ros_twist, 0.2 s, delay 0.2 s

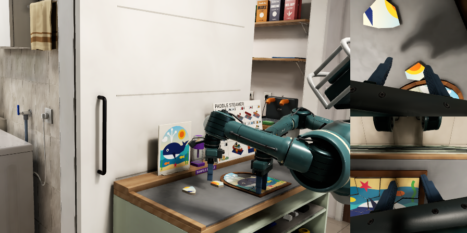R 353 0 32, 0 0 -100, -20 98 0, 50. L 540 98 63, 1 0 -100, 62 -79 0, 66. Base. Camera -336 1215 520, 69 -71 -15, -71 -70 4

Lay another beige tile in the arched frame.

right_twist: {linear: {x: 0.000, y: 0.000, z: 0.033}, angular: {x: 0.00, y: 0.00, z: 0.00}}
right_gripper: {position: 0.050}
left_twist: {linear: {x: 0.000, y: 0.000, z: 0.000}, angular: {x: 0.00, y: 0.00, z: 0.00}}
left_gripper: {position: 0.066}
cmd_vel: {linear: {x: 0.000, y: 0.000}, angular: {z: 0.00}}
